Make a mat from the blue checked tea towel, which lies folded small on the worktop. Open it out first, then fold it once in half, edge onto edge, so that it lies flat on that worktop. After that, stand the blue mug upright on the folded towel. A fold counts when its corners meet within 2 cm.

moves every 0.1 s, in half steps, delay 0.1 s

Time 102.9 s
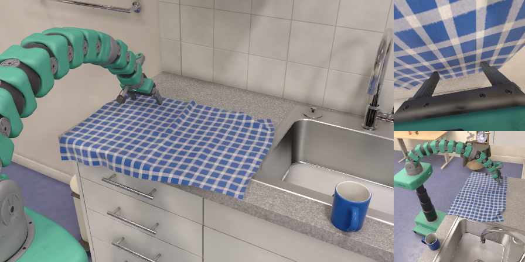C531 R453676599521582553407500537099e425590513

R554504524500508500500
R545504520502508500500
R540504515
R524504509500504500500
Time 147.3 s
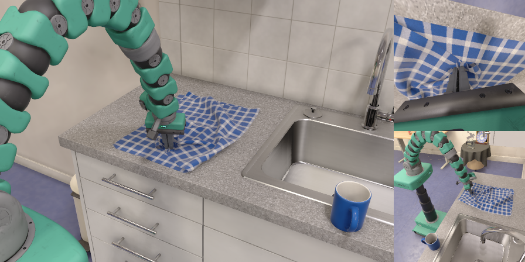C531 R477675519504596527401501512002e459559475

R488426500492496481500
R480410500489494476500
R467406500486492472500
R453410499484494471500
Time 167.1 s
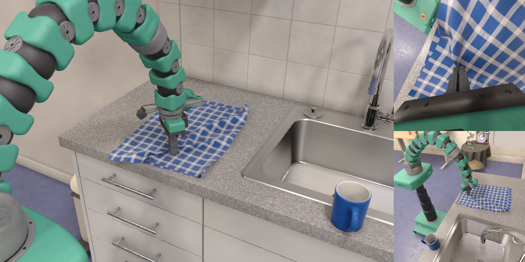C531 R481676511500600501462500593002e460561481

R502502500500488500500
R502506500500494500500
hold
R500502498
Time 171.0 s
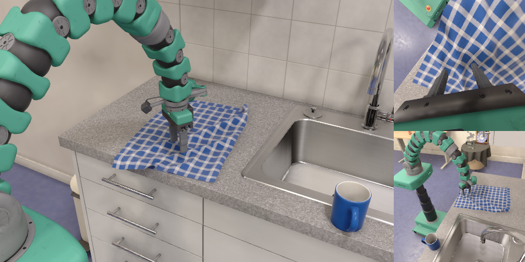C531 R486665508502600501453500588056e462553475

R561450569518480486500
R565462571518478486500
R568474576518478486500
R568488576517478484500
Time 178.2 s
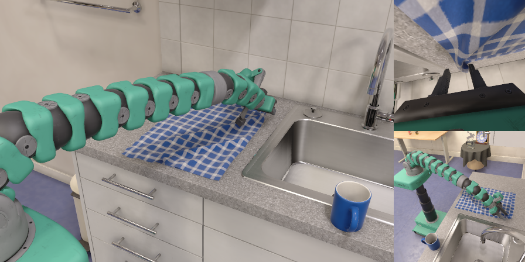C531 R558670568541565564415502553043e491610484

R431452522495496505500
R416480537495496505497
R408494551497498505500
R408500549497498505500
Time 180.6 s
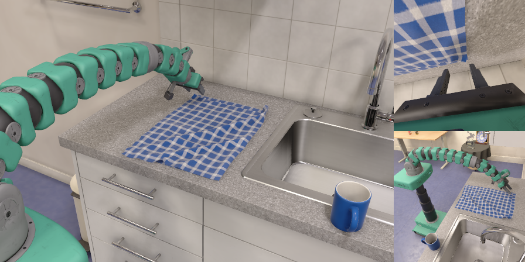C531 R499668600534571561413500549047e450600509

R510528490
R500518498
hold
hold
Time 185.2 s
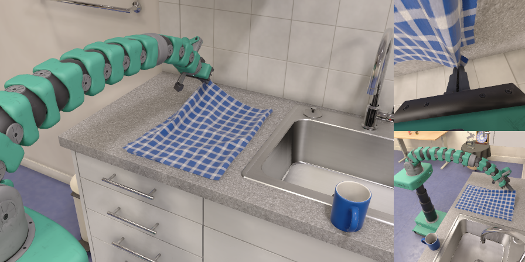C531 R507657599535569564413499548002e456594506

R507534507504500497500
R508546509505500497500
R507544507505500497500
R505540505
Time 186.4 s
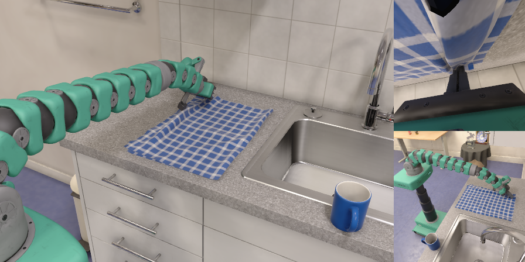C531 R510675602536566566413500548002e457616507

hold
R492496502500500500518
R487498505500500500534
R483498507
R485496507
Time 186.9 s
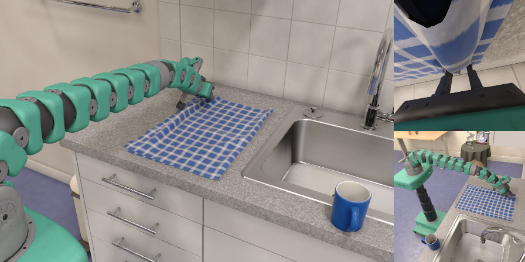C531 R508675603536566566413500548036e456616508

R491494504
R498494500
hold
hold
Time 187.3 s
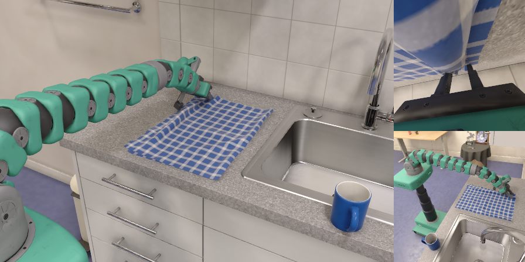C531 R506675604536566566413500548036e455617508

hold
R497480495
R493462487
R484446479496500501500
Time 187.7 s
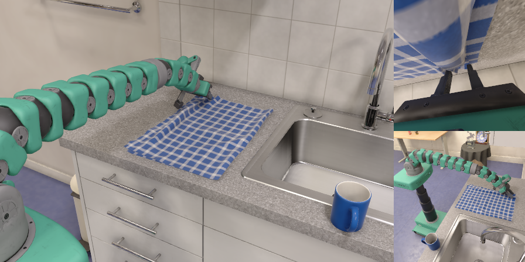C531 R506673603536566566413500548036e455615508

R479436476493500504500
R473438475489500506500
R475444474487500509500
R478454482489500506500
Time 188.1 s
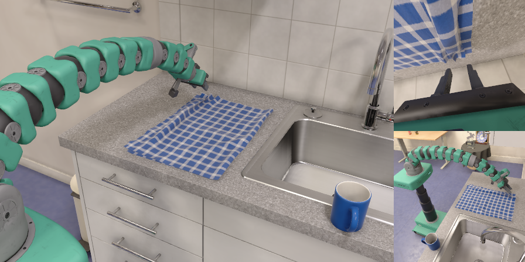C531 R502660598534570563413500548036e453595507

R487472484491500504500
R492484491
R497492496496502503500
hold
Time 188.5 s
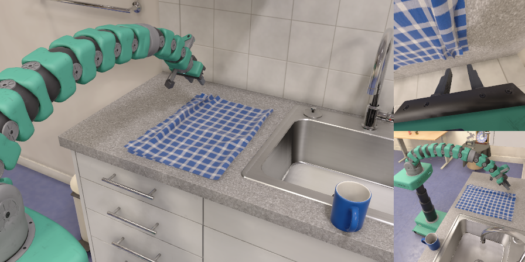C531 R499655595533574559413500548036e451586506

R500496500500500500500
hold
R502498498502500500509
R514510499
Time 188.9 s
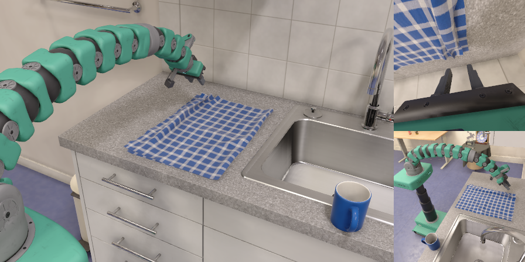C531 R499656596532574558413500549036e451587506

R529524500504500497516
R542540504507500495500
R547546503509500494507
R543546502507500496500
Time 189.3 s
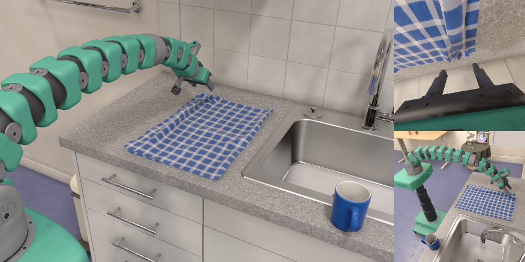C531 R506662596534572561413500549068e455594506

R529540502505498497500
R513540506
R509532506504500499500
R502528502
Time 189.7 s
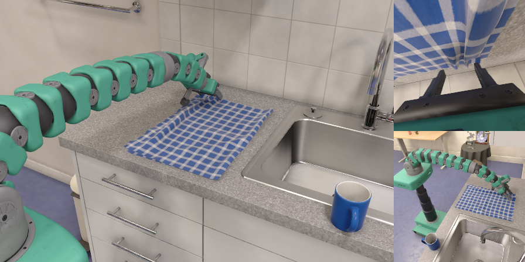C531 R512671598535569563413500548068e460607506

R500518500
R498504500
hold
hold
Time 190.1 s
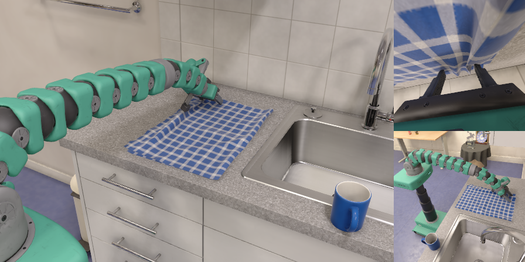C531 R512675598535569564413499549068e460613506

R494498501500500500510
R491498504500500500520
R487498507
R489498506498500500513e485514505
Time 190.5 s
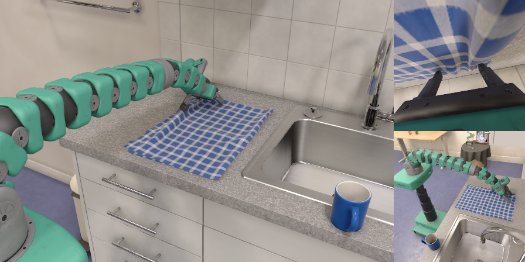C531 R511675599535568564413499549088e459613506

R489498504e487516507
R489500504500500500510
R489500504
R489500504
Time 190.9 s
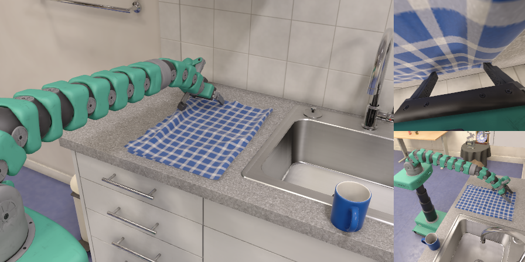C531 R509675600535569564413499549108e457614507

R492500502
hold
hold
hold
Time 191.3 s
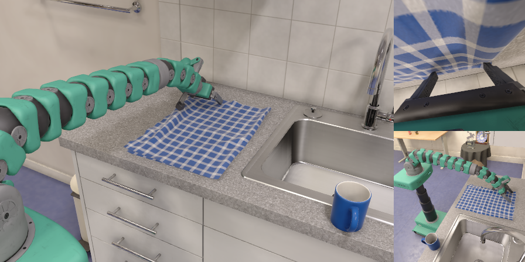C531 R508675601535569564413500549108e456614508

R499482496
R494464491498500500490
R482446483496500501480
R470440473493500504460
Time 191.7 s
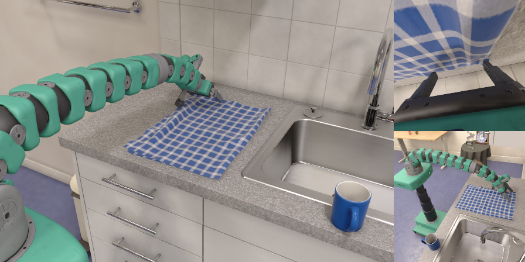C531 R507671600535569563413500549107e455609508

R461446469489500506468
R457456468487500509482
R464466474489500506500
R478476482493502504500
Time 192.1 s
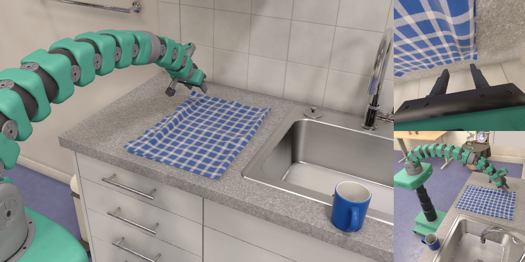C531 R499661593532575558412499548050e451590506

R488486490
hold
hold
hold
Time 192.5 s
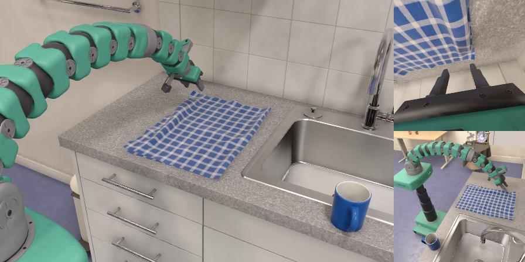C531 R497659591532576556413500549050e449585505

R489498478495500503500
R479498455489500506500
R466496433484500509500
R459494418478500513500
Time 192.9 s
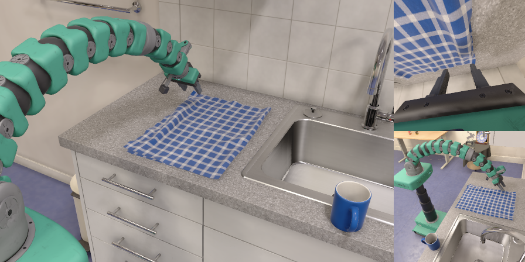C531 R494660585529580552413500549050e449581503

R453498405474500515500
R451496400474500515500
R451496398474500515500
R450494400474500515500
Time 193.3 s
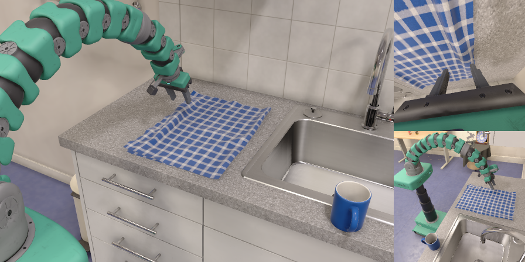C531 R484660565521590538413500549050e449567496

R450496400473500516500
R451496400473500516500
R451498396473502518500
R452494401474502515500
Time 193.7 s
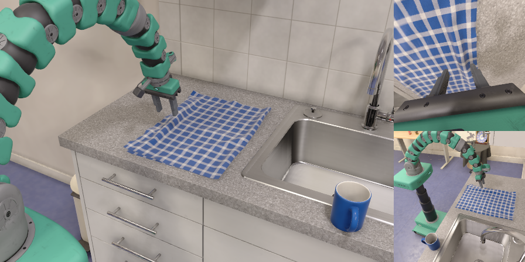C531 R474660543511597521413500549050e448557488

R453494405474500515500
R457496417476500515500
R469492439482500512500
R477494456487500507500
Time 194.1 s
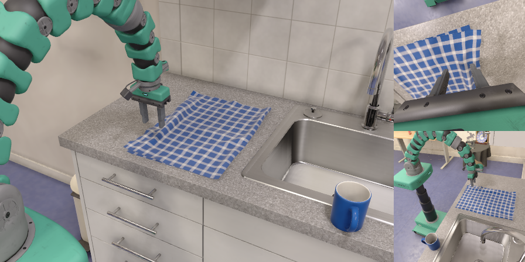C531 R465659525502600505413499549050e448551482

R489496476493500504500
R496498493
R500498500
hold
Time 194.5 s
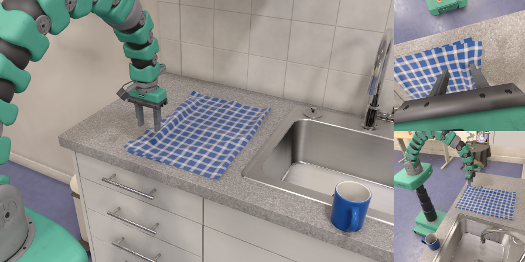C531 R463659520500600500413500549050e448549480

R500500500
R497516507
R496532513500500500497
R496544519
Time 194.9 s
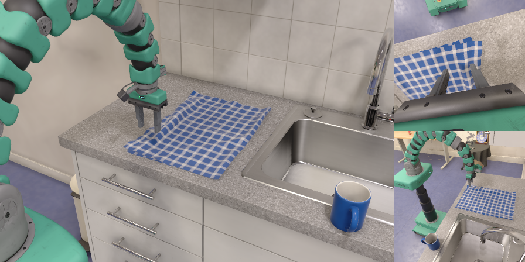C531 R462662521500600500413500549050e448551481

R496548521
R495546517504500499497
R498540511
R499530504
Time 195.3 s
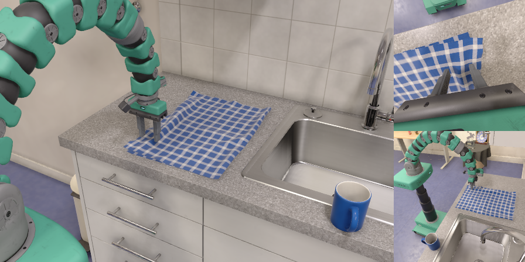C531 R462673525500600501413499549045e448560487

R498520500
R500508498
hold
R500498500
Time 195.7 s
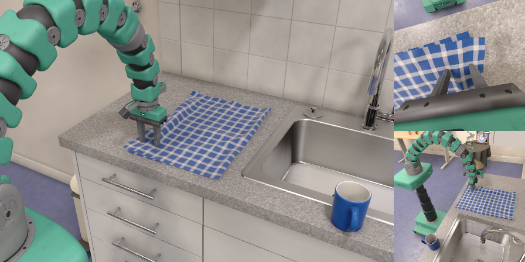C531 R461677526500600501413499549045e448563489

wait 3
R502496498500500498490
R504496497500500498490
R505496497500500500490
R505496495500500500476
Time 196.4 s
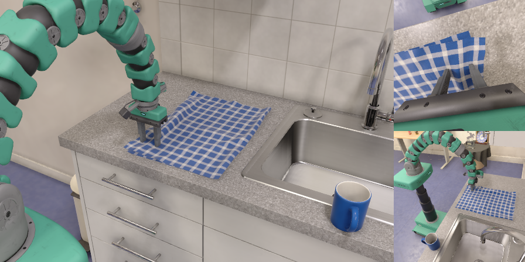C531 R462676525500600501413500549035e448563489

R505496495
R504498497500500500464
R504498497
R503498495
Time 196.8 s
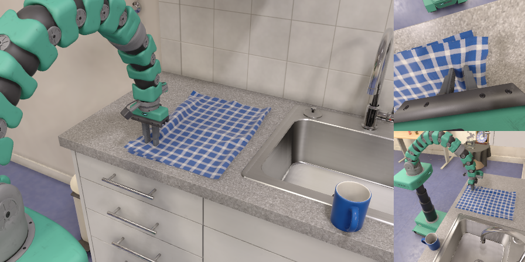C531 R463676525500600501413500549006e449563488

hold
hold
hold
hold
R496488493
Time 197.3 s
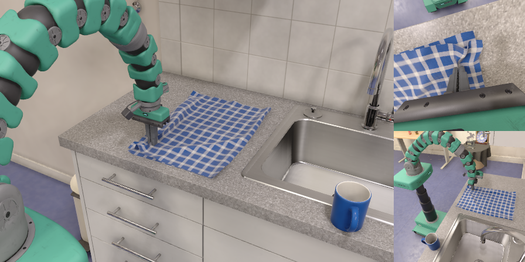C531 R464676524500600501413500549002e450563488

R493480487
R491488484
R491504484
R493514487
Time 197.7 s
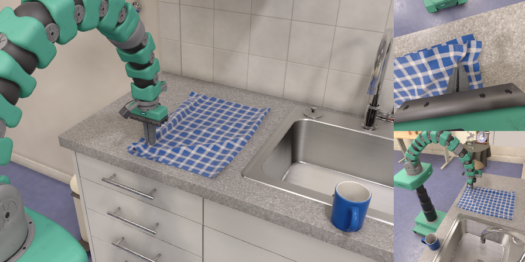C531 R462675522500600501413500549002e449561486

R496512493
R497506496
hold
hold
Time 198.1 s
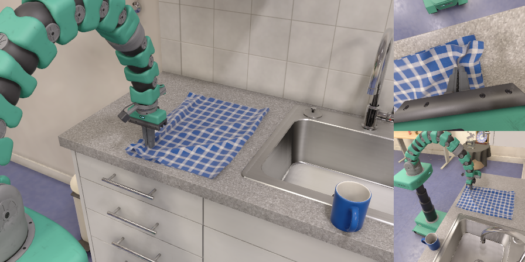C531 R462676521500600501413500549002e449562486

R505504495500500500515
R513504491500500500531
R516502491
R516502491500500500515
R516502489
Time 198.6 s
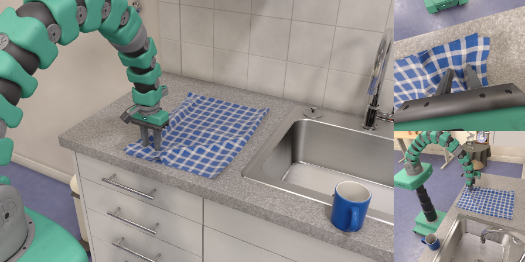C531 R464677520500600501413500549033e451562485

R516500489500500498516
R516502489
R516502491500500500516
R516502491
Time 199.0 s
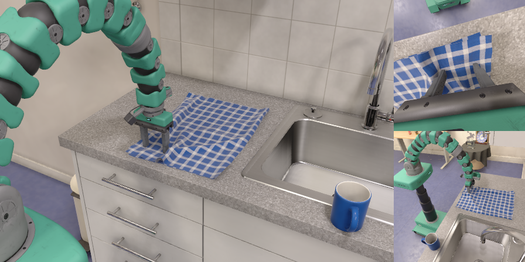C531 R467677518501600501413500549063e453562483

R516502491498500500516
R516502489
R516502489500500498515
R516502489
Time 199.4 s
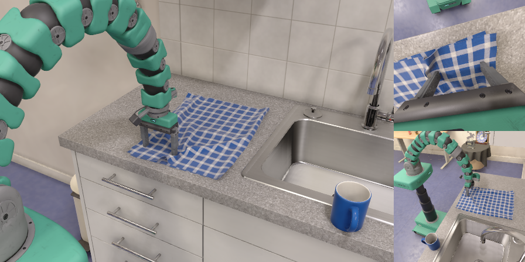C531 R470677516500600501413499549094e456562482

R516502491
R511502494
hold
hold
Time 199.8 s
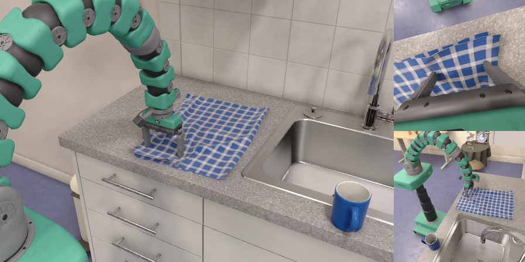C531 R473677514500600501413500549109e458562481

hold
R502482498
R502458498
R500436498
R500428498
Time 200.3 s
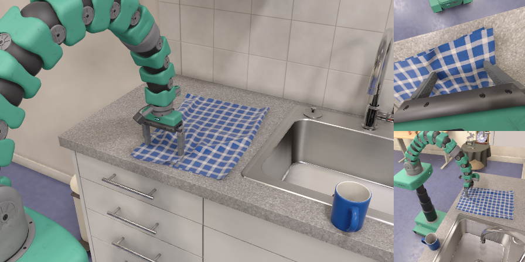C531 R473673514501600501413500549109e458559479

R500438500
R500454500
R500476500
R500492500
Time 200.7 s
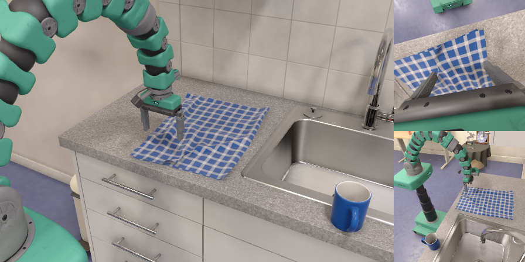C531 R473660514501600501413500549109e456550476

hold
hold
R516506487500498500493
R535516473500494500480
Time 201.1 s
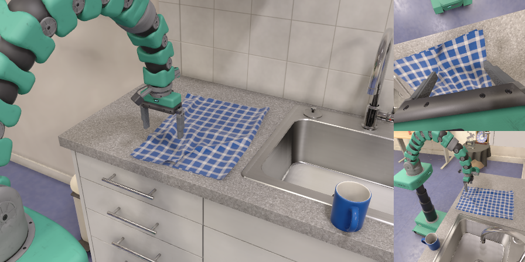C531 R473660514501600501413500549109e456549476

R557524458500492500500
R568530450500490500475
R564530453500490500500
R550530464500492500500
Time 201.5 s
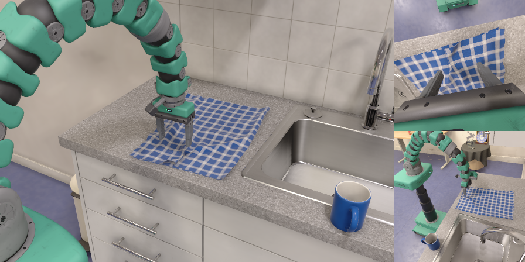C531 R484665507500600501410500544080e465553471

R528534478
R510538490500498498500
R502534498
R500526500
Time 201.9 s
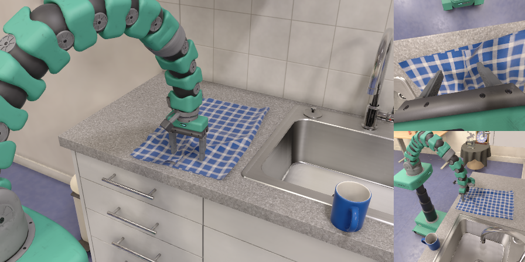C531 R492673501500600500409500540080e472560468

R500514498
hold
hold
hold
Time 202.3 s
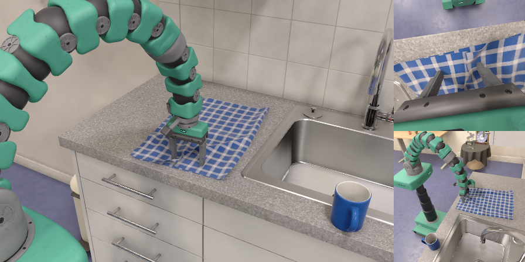C531 R492677501500600501408500540080e472562469

R504500497500500500508
R505500497500500500515
R507500495
R507500495500500498521
R509500494
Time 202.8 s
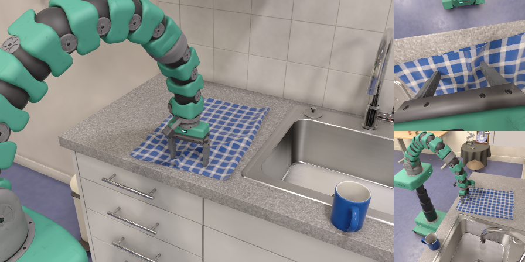C531 R493677501500600501408500540095e473563469

R509500494500500500507
R509502494
R505500495
R504500497
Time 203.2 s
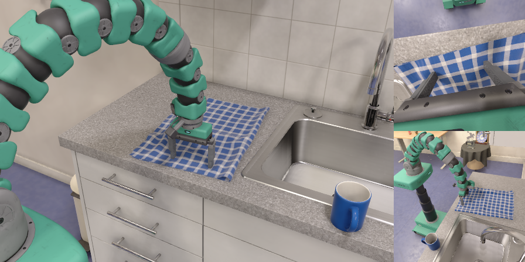C531 R495677500500600501408500540109e474563468

hold
hold
R500480498
R498460502500500498496
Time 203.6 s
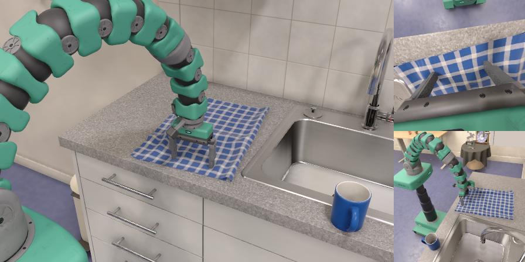C531 R495677500500600501408500540109e475563468

R496446519500500498497
R491448545500500500489
R486466572
R481486591502500500485
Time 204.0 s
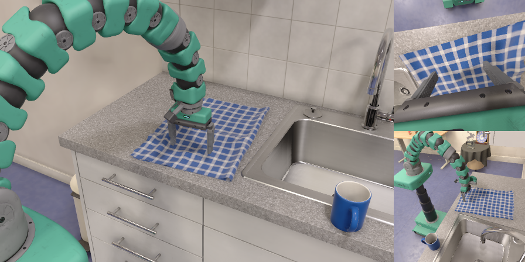C531 R494666507501600501408500540098e471557469

R479498598504500499500
R481496602504500497493
R479496600504500497500
R479498602504498497493
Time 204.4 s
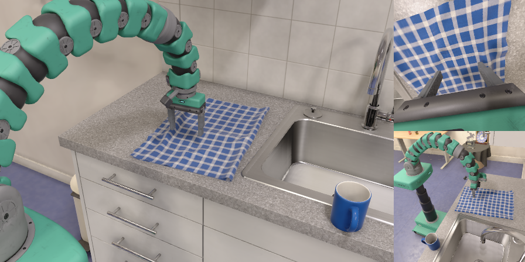C531 R490666528501600502408500540084e464562484

R483496599
R483498597504500499494e464562564
R481500591
R483502581505500497500
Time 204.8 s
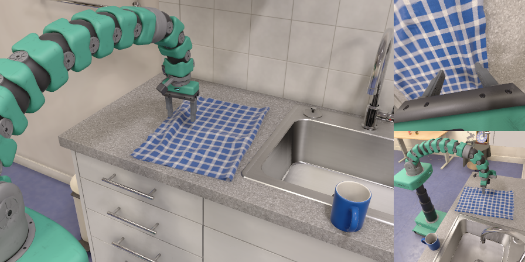C531 R486665549502600504408500540071e456573498

R489514555
R492526530
R499534516
R501540504
